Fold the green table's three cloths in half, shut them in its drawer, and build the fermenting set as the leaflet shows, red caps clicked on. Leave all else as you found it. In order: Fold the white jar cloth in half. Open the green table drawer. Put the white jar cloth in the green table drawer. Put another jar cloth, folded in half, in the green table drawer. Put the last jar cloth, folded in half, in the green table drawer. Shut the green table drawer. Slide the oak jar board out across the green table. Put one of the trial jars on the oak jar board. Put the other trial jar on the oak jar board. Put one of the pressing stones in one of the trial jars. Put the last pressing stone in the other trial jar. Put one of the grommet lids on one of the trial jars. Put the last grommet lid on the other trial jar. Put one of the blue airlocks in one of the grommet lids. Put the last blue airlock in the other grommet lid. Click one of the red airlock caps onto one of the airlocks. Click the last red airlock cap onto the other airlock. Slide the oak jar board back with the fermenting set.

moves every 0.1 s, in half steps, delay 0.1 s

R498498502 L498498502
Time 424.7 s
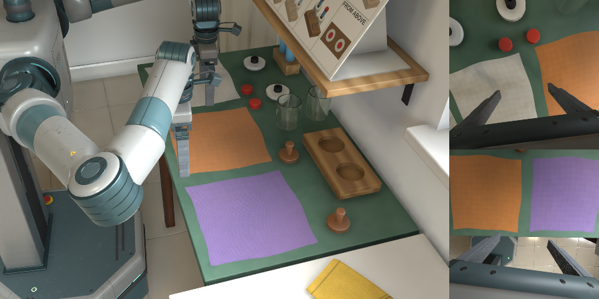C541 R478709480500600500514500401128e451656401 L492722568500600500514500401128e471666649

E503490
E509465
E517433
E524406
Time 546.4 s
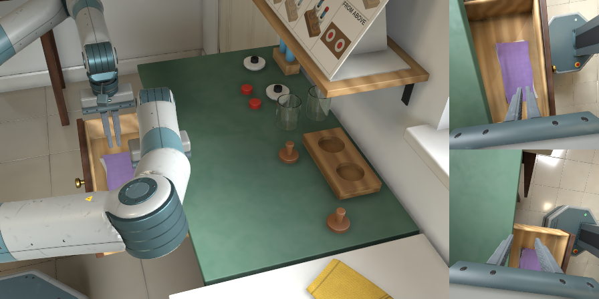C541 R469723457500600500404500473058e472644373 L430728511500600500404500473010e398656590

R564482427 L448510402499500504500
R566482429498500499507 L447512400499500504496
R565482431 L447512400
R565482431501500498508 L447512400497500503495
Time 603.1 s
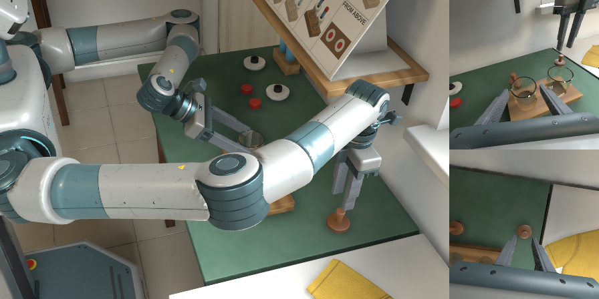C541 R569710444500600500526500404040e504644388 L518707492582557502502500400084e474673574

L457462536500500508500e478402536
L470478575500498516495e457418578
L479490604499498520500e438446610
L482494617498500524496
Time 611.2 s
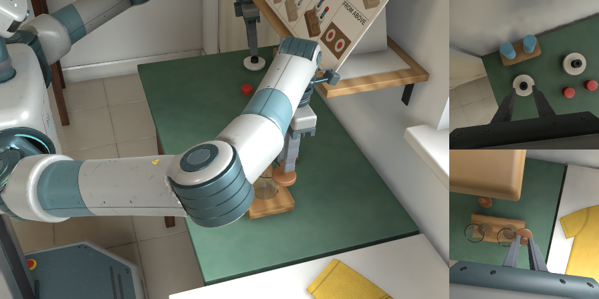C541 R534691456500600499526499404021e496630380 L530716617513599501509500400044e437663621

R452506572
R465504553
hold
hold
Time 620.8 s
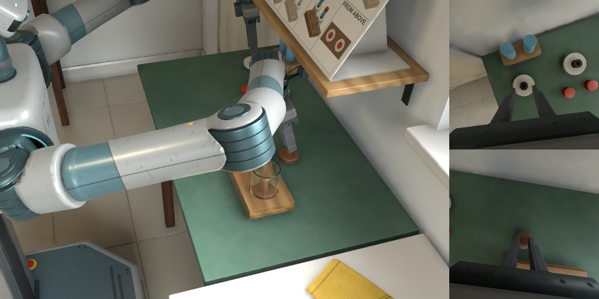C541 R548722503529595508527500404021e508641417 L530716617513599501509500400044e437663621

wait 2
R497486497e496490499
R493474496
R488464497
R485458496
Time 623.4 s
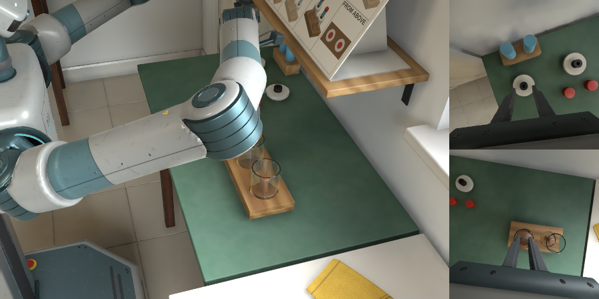C541 R522693492517599504527500404021e500623405 L530716617513599501509500400044e437663621

hold
R499504498
R499512498
R499518498
R499518498
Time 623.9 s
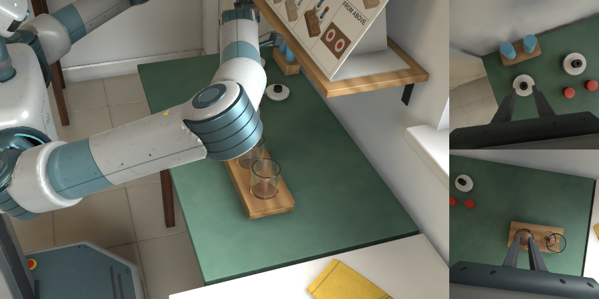C541 R522694492517599504527500404021e500623405 L530716617513599501509500400044e437663621

R497518495
R497520495e504508501
R499530498
R499542498
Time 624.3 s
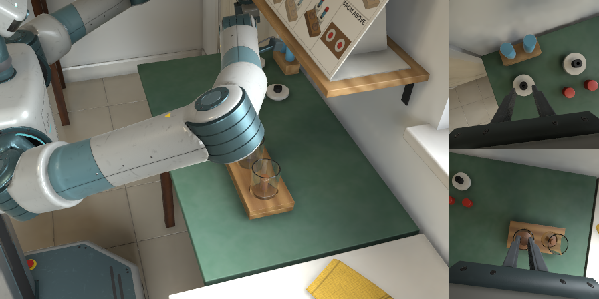C541 R522698492517599504527500404021e501625405 L530716617513599501509500400044e437663621

R499552498
R499556498
R499556498
R499554498
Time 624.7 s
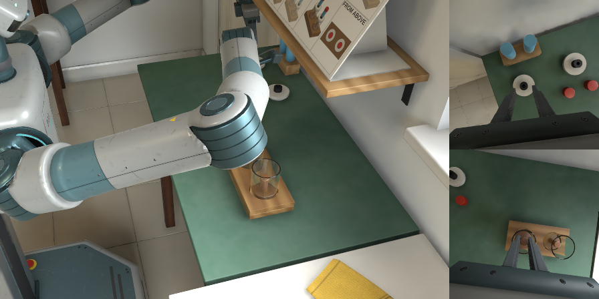C541 R522706492517599504527500404021e502628405 L530716617513599501509500400044e437663621

R499546498
R498534499
R497522497
hold
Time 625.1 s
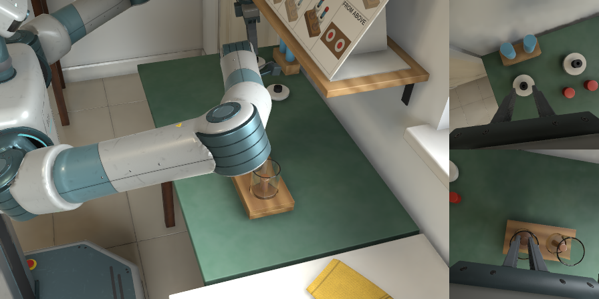C541 R522714492517599504527500404021e504632405 L530716617513599501509500400044e437663621

hold
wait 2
R498500499
R498504499e501500504
hold
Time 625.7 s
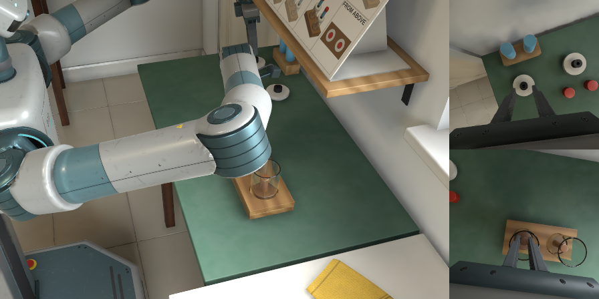C541 R522715492517599504527500404021e505633405 L530716617513599501509500400044e437663621

hold
R499500498
hold
hold
R499502498
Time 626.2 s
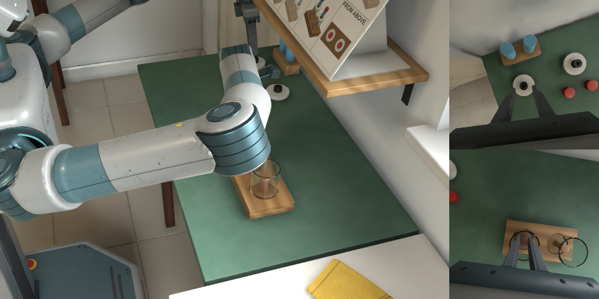C541 R522715492517598504527500404021e505633406 L530716617513599501509500400044e437663621

hold
R499504498
hold
hold
R501504498500500500510
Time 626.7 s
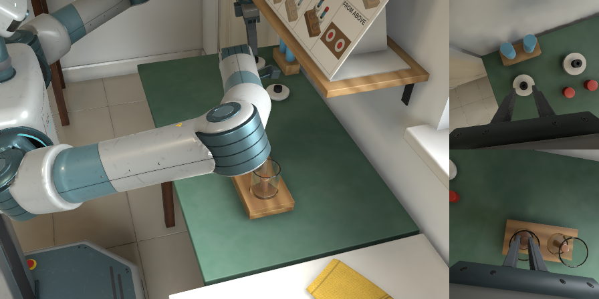C541 R522715492517598504527500404021e505633406 L530716617514599501509500400044e437663621

R501502498500500500505
R501502498
hold
hold
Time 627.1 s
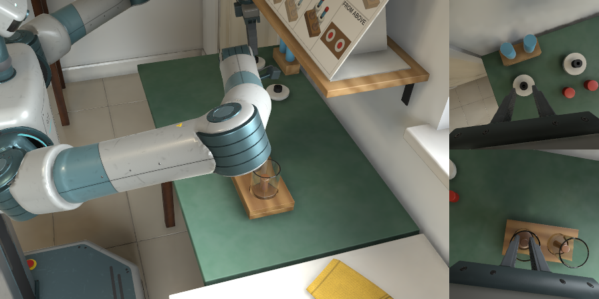C541 R522716492517599504527500404026e505633406 L530716617513599501509500400044e437663621

hold
R499490498
R499482498
R499472498
R499466498
R499456498
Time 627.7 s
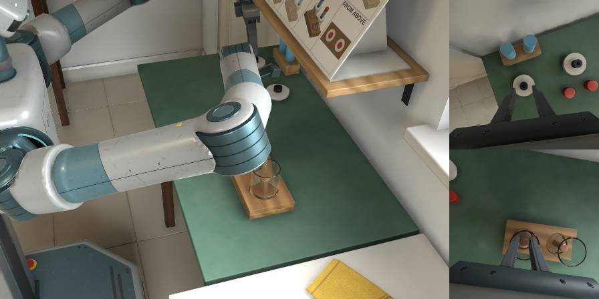C541 R522713492517599504527500404026e504632405 L530716617513599501509500400044e437663621

R497446497
R495438497
R494438498
R496454499
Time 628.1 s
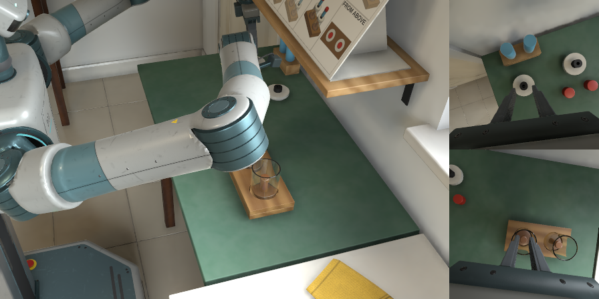C541 R522706492517598504527500404026e503629405 L530716617513599501509500400044e437663621

hold
R499488498
hold
hold
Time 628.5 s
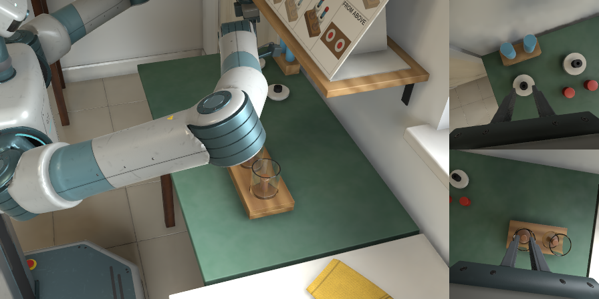C541 R521701492517599504527500404026e502626405 L530716617513599501509500400044e437663621

hold
hold
hold
R504488470509500506500e495508455 L501500498499500502500
R507476440517498513500e489518408 L501504498501502504500
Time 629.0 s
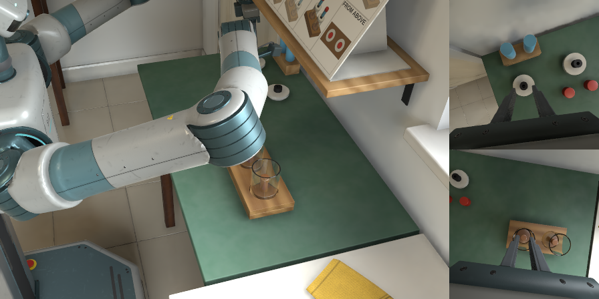C541 R521700491516599505527500404026e501626403 L530716618513599501509500400044e437663621

R510466414525496517500 L503506497500502508500
R511466404528496520500 L503506495500504508500
R514476400528496518500 L502508499500504508500
R518484401529496516500 L502512501500504508500
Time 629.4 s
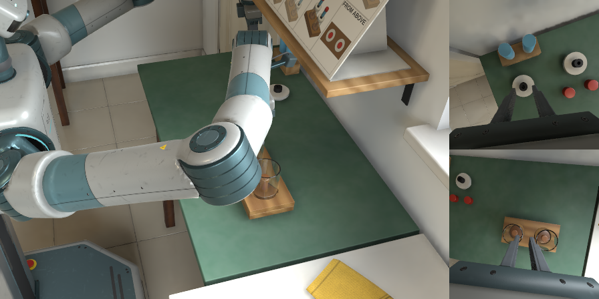C541 R523696479507598517528514405026e499630388 L531717617510600500508500400044e439663619

R519492402531498516500 L502512501500504508500
R520496400531498516500e459566382 L502510499500504508500
R521496398531498514500e453564388 L501510498500504506500
R520496400531498514500e450562398 L501510498500504506500
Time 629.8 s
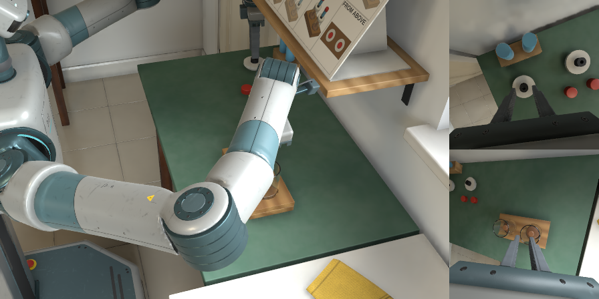C541 R527695464498594533527533409026e494640366 L531719617505600500505500400044e443663617

R520496400531498514500 L500512500500504506500
R520498402531498514500 L500512500500504508497
R520500408529498514500 L500514500500504506500
R518506416528498513500 L500516500
